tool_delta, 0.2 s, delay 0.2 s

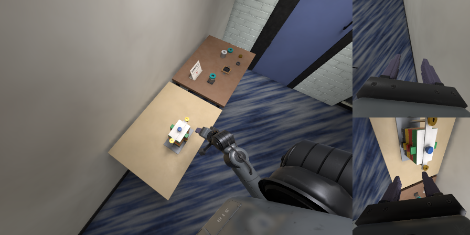R 143 735 242, -24 87 44, -82 -42 38, 54. L -674 601 -452, -51 76 -41, -62 0 78, 54. Base. Head -41 65. Camera 1019, 0 91 42, 100 0 0

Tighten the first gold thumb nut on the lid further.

done
